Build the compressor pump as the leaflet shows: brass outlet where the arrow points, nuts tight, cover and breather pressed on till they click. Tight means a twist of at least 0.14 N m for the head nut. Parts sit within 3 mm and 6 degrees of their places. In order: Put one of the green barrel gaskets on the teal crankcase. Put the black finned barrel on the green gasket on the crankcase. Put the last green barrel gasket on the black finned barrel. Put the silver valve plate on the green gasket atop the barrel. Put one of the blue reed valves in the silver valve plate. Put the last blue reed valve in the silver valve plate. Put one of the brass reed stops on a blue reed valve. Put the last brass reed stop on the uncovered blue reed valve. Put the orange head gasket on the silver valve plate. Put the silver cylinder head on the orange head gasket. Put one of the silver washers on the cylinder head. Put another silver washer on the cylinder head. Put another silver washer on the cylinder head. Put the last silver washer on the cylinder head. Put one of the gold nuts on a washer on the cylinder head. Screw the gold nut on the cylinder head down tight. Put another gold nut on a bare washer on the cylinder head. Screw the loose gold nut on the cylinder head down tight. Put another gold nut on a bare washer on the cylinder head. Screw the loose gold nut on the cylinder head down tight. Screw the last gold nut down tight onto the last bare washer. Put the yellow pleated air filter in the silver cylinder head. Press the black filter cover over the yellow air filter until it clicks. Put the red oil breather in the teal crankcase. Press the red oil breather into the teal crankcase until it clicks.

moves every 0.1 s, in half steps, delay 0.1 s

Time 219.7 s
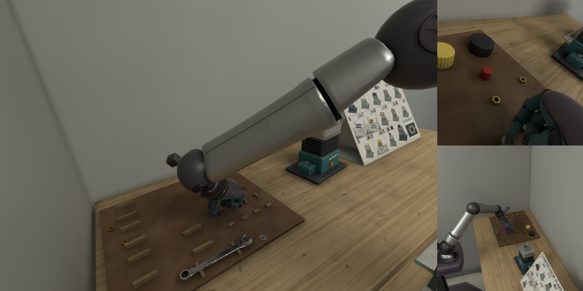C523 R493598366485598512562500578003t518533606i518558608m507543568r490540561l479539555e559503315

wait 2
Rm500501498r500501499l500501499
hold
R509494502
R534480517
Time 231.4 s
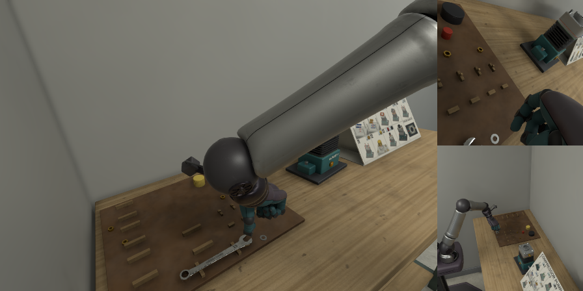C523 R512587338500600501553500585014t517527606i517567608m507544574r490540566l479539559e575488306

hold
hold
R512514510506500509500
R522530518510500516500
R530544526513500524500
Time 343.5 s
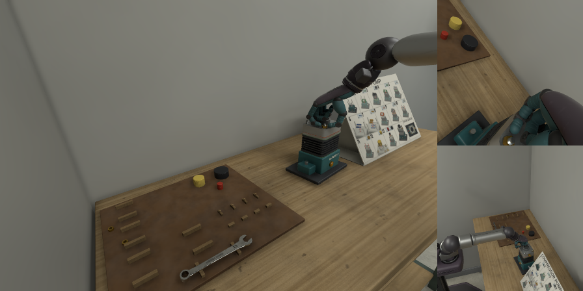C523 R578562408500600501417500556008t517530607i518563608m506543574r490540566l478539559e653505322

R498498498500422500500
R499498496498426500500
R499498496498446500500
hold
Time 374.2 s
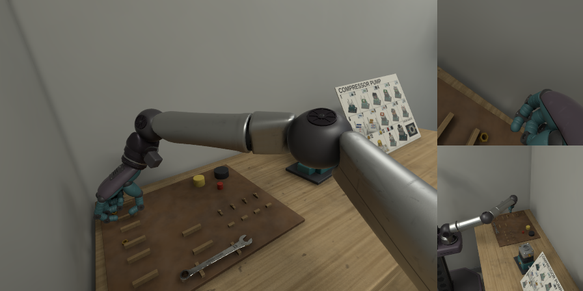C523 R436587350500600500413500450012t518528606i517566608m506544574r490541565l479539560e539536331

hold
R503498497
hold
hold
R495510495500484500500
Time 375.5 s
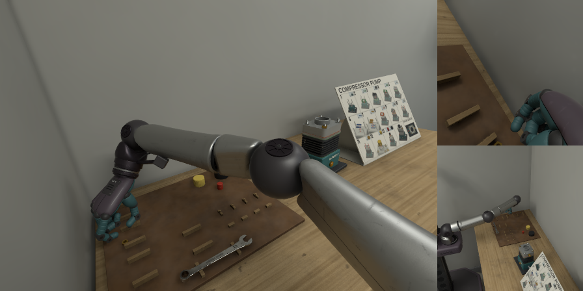C523 R433595345500600500449499414012t518528606i517566608m506544574r490540566l479539560e521546326

R499544496
R502536500
R502530500
hold
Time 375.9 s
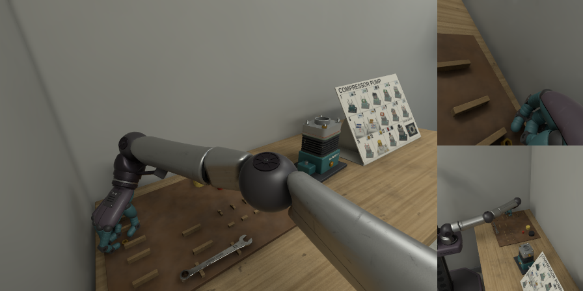C523 R433602345500600499454499411012t518528606i517566608m506544574r490540566l479539560e516551324

hold
R504500499
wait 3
Rt500505500i501495500
hold
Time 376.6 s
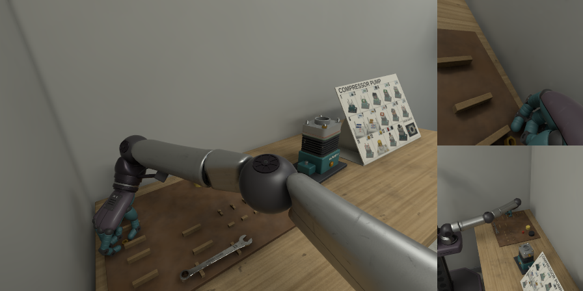C523 R433604345500600500454499411012t518528606i517566607m506544574r490540566l479539560e516552324

hold
Ri500495500
Rt500501500
Rt500502500i500496500
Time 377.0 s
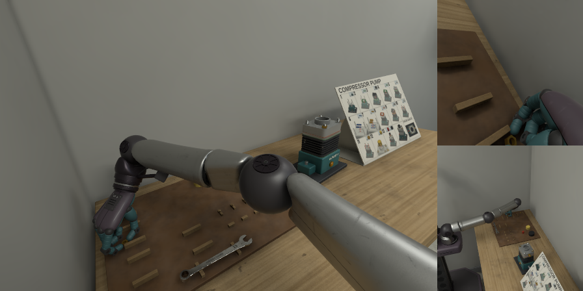C523 R433604345500600500454500411005t518533606i518561607m506544574r490540566l479539560e516552324

Rt500503500i501495500
Rt500499500i500499500
Rt500502498i500498498m500500498r500500498l500500499
Rt501504497i501496497m500500497r500500497l501500497
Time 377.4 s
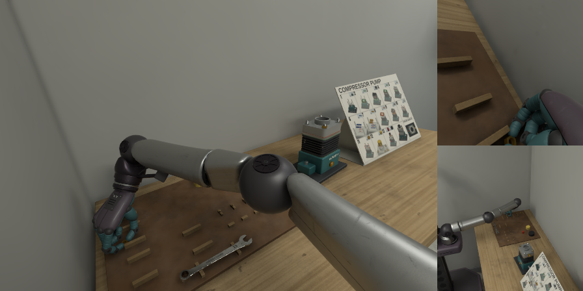C523 R433604345500600500454499411002t518533607i518558608m506544574r490540566l479539560e516552324

Rt501505497i501495497m500500497
R503492497500498500500t501505498i501494498m500500497r500500497l501500497
R503486497m500500497r500500497
R502476498t500506498m500500497l500500498
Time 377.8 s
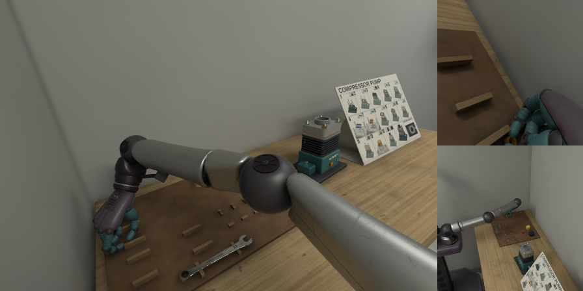C523 R433604345500600500454500411002t518534606i518558607m507544571r491540563l479539557e516552324

R502470500m500500497r500500497l500500498
R502474500i501494497m500500497l500500498
Rm500500497r499500497l500501498
hold
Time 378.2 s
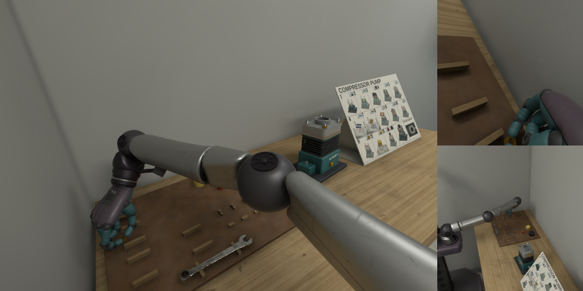C523 R433600345500600500455500411002t518534606i518558608m507544567r491540559l479539554e515550323

Rm500500497r500501498l500501498
hold
hold
Rm500501499r499502499l500501499
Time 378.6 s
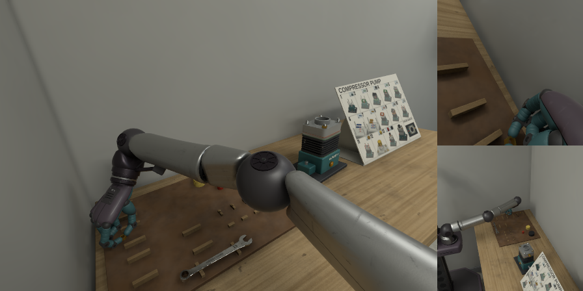C523 R433599345500600500455500411002t518534606i518558608m507544563r491540557l479541552e515550323

hold
R503500497
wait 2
R504498499
hold
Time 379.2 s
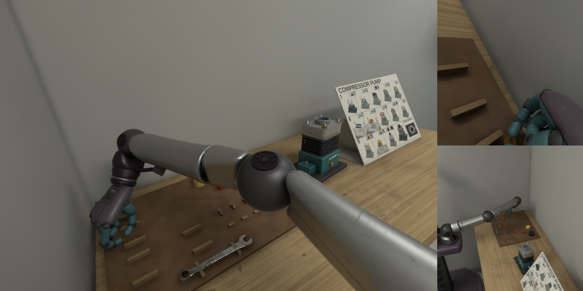C523 R433599345500600500455500411002t518534606i518558608m507545562r490542556l478542551e516550323

hold
R538486516500516500500e563486533
R572476531500532500500e621470557
R604464547500544500500e662460567
R611462547500548502500e661454551
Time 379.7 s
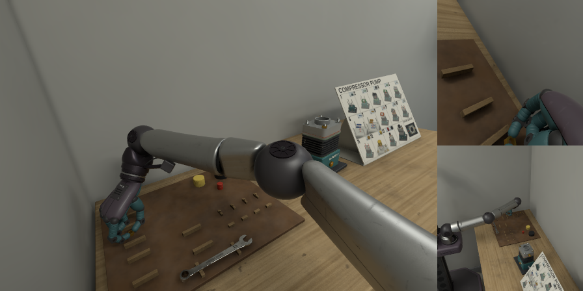C523 R439597348500600500446500416002t518534606i518558608m507545562r490542556l478542551e524548328

R608462546500548502500e651456532
R608464546500548500500e641458518
R609462548500548500500e632460506
R609462548500548500500
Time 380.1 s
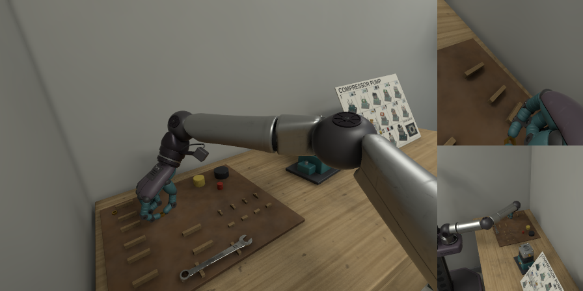C523 R458591356500600500424500435002t518534606i518558608m507545562r490542556l478542551e551540334

R609464548500548500500
R607464548498548500500
R607464548498548500500
R607464548500548500500e597464468
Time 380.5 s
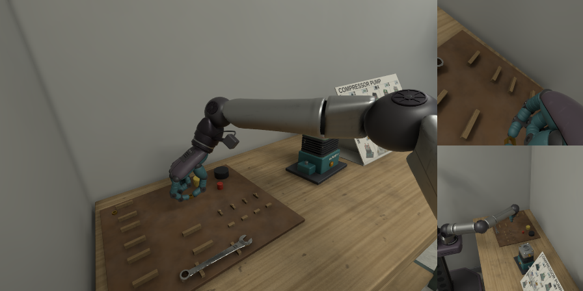C523 R476585364500600500409500459002t518534606i518558608m507545562r490542556l478542551e572532332

R607464548500546500500
R607464548500546500500
R607464548500548500500
R607464548500548500500
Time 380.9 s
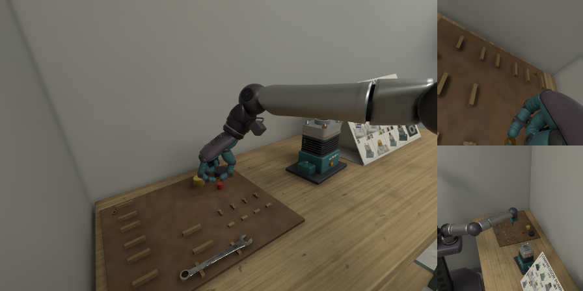C523 R494579373500600500401500485002t518534606i518558608m507545562r490542556l478542551e588526326

R606464546500548500500
R606464546500548500500e557466451
R607464548500548498500e551468452
R607464548500548498500
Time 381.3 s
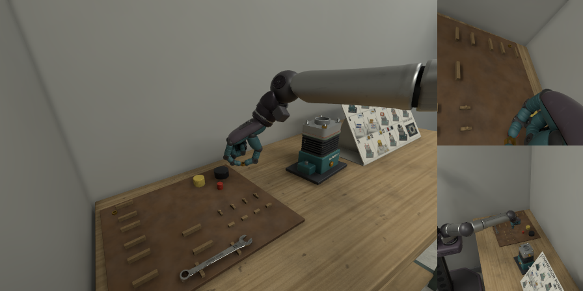C523 R512573381500600500401500514002t518534606i518558608m507545562r490542556l478542551e599519317

R605464549502546498500
R604464547502546500500
R606466546502548500500
R606466546500548500500
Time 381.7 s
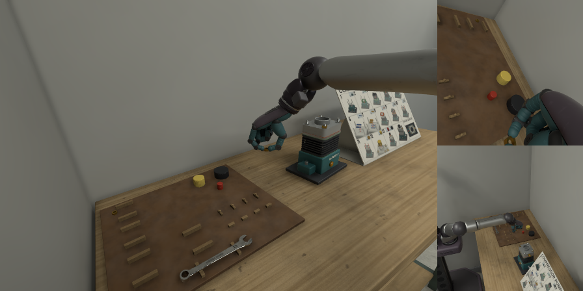C523 R530568389500600500409500540002t518534606i518558608m507545562r490542556l478542551e606514309

R606468546500548500500e515478466
R605468549500548500500e512482471
R605470549500548500500e507484476
R607472548502548498500e502482479
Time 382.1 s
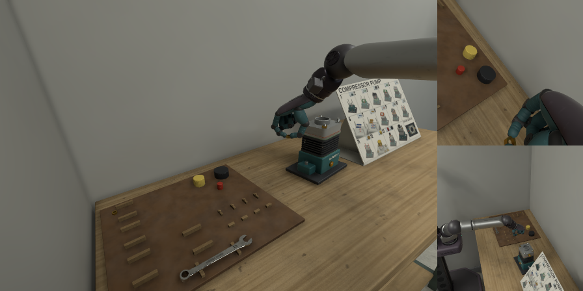C523 R549562397500600500424500565002t518534606i518558608m507545562r490542556l478542551e609509302

R606474546502548498500
R606474546502548498500
R606474546500548500500
R604474547500548500500
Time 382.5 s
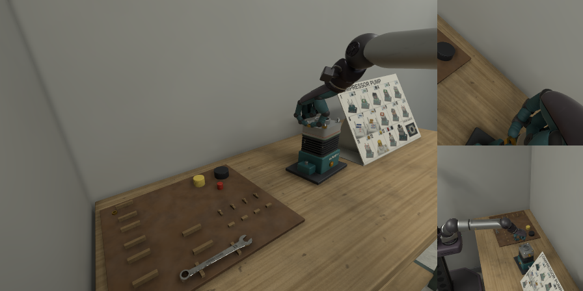C523 R569558407500600500448500585002t518534606i518558608m507545562r490542556l478542551e608506299

R604476547500548500500
R604476545502546498500
R600478544502544498500e490508519
R586480538502540498500
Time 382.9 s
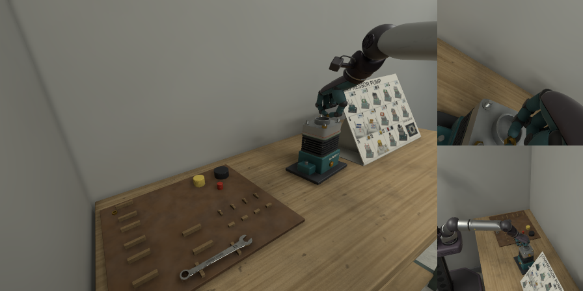C523 R585554414500600500470500595002t518534606i518558608m507545562r490542556l478542551e607506300

R559486526500528500500
R529492510
hold
hold
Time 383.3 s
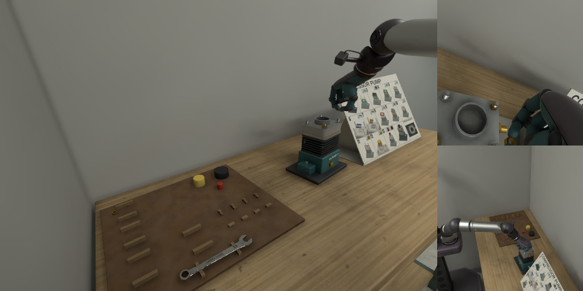C523 R594552418500600499485501599002t518534606i518558608m507545562r490542556l478542551e605507303

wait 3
R497498497
R495496497
hold
hold
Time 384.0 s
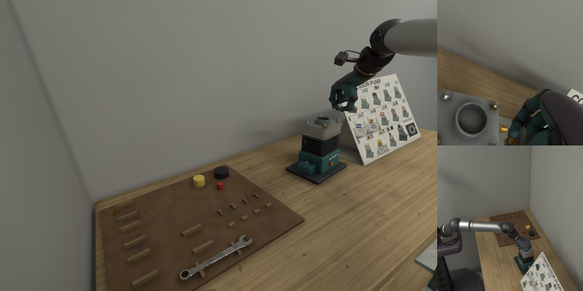C523 R594552418500600500485501599002t518534606i518558608m507545562r490542556l478542551e605507303

R499498496
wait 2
R498512498
R496524499502500502500
R498532498
R500530498
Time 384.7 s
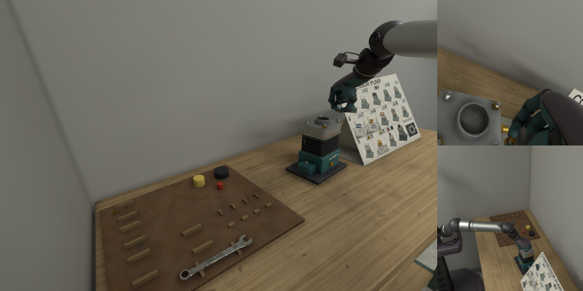C523 R594554418500600500485500599002t518534606i518558608m507545562r490542556l478542551e605507303

R500524498
R498518498
R497512497
R499510496
